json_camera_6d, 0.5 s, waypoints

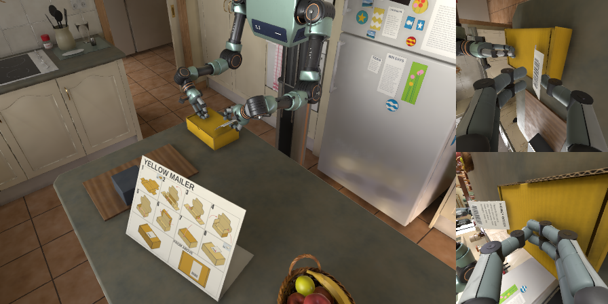R -111 -178 1591, 50 86 -11, -35 32 88, 0, tips 0 -7 144, 12 1 145, -12 0 145. L 7 -138 1424, -44 14 89, 42 90 7, 19, tips 0 20 145, 12 -16 146, -12 -16 147. Base. Camera 942, -4 -78 -63
{"right": {"position": [-0.111, -0.178, 1.591], "rotation": [-0.790, 0.406, -0.459, -0.348, 0.319, 0.881], "gripper": 0.000, "thumb": [0.000, -0.007, 0.144], "index": [0.012, 0.001, 0.145], "middle": [-0.012, 0.000, 0.145]}, "left": {"position": [0.007, -0.138, 1.424], "rotation": [0.790, -0.407, 0.458, 0.424, 0.903, 0.071], "gripper": 0.019, "thumb": [0.000, 0.020, 0.145], "index": [0.012, -0.016, 0.146], "middle": [-0.012, -0.016, 0.147]}, "base": [0.000, 0.000, 0.000]}

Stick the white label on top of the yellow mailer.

{"right": {"position": [-0.110, -0.174, 1.594], "rotation": [-0.788, 0.410, -0.459, -0.345, 0.323, 0.881], "gripper": 0.000, "thumb": [0.000, -0.005, 0.143], "index": [0.012, 0.003, 0.145], "middle": [-0.012, 0.004, 0.147]}, "left": {"position": [0.007, -0.138, 1.423], "rotation": [0.791, -0.408, 0.455, 0.424, 0.903, 0.073], "gripper": 0.015, "thumb": [0.000, 0.017, 0.146], "index": [0.012, -0.015, 0.146], "middle": [-0.012, -0.015, 0.146]}, "base": [0.000, 0.000, 0.001]}
